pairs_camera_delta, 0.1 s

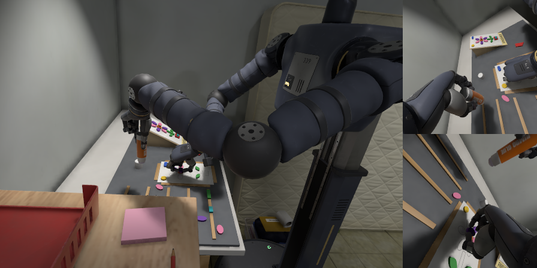R -81 144 896, -9 72 68, -100 -7 -6, 6, tips 18 31 106, 18 60 108, 7 44 69, -10 41 61, -22 40 56. L -186 27 730, -9 91 40, 43 40 -81, 22, tips 15 -30 124, 23 -67 126, 6 -67 125, -10 -43 56, -22 -42 51. Base. Camera 531, 9 -91 -40

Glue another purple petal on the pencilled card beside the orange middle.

R: position x=+0 y=+7 z=+0 rotation rx=-0.6 ry=+5.9 rz=+1.4 grip=-3 thumb thumb_x=+0 thumb_y=+1 thumb_z=-1 index index_x=+0 index_y=-3 index_z=-2 middle middle_x=+0 middle_y=+0 middle_z=+0 ring ring_x=+0 ring_y=+0 ring_z=+1 little little_x=+0 little_y=+0 little_z=+0 | L: position x=+0 y=+0 z=+0 grip=-15 thumb thumb_x=+3 thumb_y=-26 thumb_z=-10 index index_x=-2 index_y=+14 index_z=-4 middle middle_x=+1 middle_y=+12 middle_z=-5 ring ring_x=+0 ring_y=+0 ring_z=+0 little little_x=+0 little_y=+0 little_z=+0 | base forward=+0 left=+0 turn_left=+0.0
